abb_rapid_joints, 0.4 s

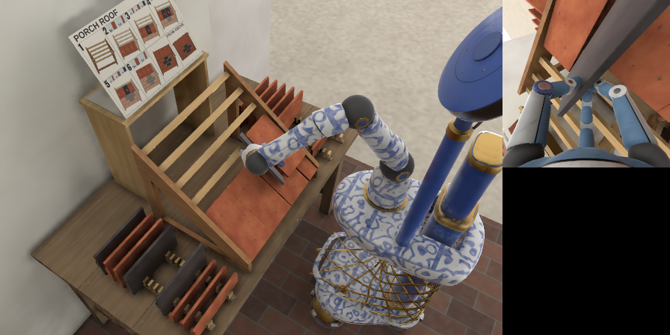R joints -43 28 -1 97 -50 71 -13, 520 173 991, 43 -59 -68, 31 81 -51, 4, tips 0 -15 145, 3 5 145, -6 5 144. Torso joints 481. Base. Camera -30 1040 2173, 34 -53 -78, -85 -53 -1
MoveAbsJ [-42.9,28.3,-0.5,97.3,-50.4,70.6,-12.8], vmax, fine, tool0;
g_MoveTo 3.5;
Set_thumb [0.0,-15.4,145.2];
Set_index [3.3,5.3,145.1];
Set_middle [-5.9,4.8,143.8];
Set_torso [480.7];
Set_base [0.0,0.0,0.0];

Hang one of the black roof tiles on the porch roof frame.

MoveAbsJ [-47.1,51.0,-3.4,72.9,-50.8,89.4,-13.6], vmax, fine, tool0;
g_MoveTo 31.9;
Set_thumb [0.0,12.3,127.4];
Set_index [-27.5,-15.9,112.5];
Set_middle [24.0,-13.6,114.8];
Set_base [0.1,0.0,0.0];
